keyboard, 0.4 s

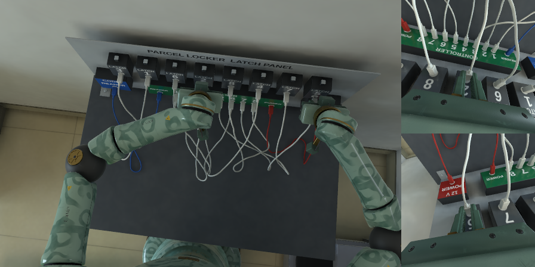R 319 959 284, 8 84 53, -99 1 12, 13. L 1 959 325, 6 84 54, -99 -1 13, 13. Base. Camera 1203, 0 98 21, 100 0 0

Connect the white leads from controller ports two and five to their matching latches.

R> d1 f1 w7 x13 L> d1 f1 w7 x13
